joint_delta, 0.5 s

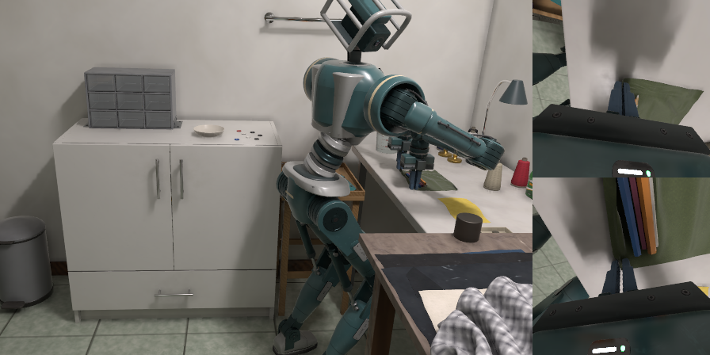R joints 63 25 -92 118 62 -90 21, 310 -41 773, 1 -1 -100, 95 -30 1, 7. L joints 74 41 -96 115 -108 80 -31, 374 134 788, 0 -1 -100, 95 -30 0, 2. Torso joints 347. Base. Camera -842 -1400 1416, 36 87 -35, 93 -37 4

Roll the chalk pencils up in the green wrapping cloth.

R497502498500497504498497 L500500500500501500499498 B500500500
